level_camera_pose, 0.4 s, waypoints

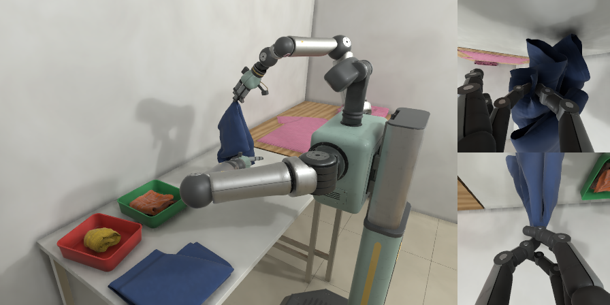R 43 353 1382, -50 79 35, -57 0 -82, 0, tips 0 2 142, 23 -8 141, 0 17 150, -23 -12 140. L 62 632 1300, 15 34 93, -99 -1 17, 0, tips 0 10 146, 23 -86 141, 0 -8 148, -23 -85 143. Base. Camera 764, 0 41 91, 100 0 0
R511588596450579535443500418000t500500500i500500500m500500500r500500500 L516658575515534593401499517000t500500500i500500500m500500500r500500500 B500500500

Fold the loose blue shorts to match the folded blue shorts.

R512592597449579535443500418000t500518487i500499499m500474490 L513654568527541587405498531000t500472483i500506503m500541471r500496498 B500499500
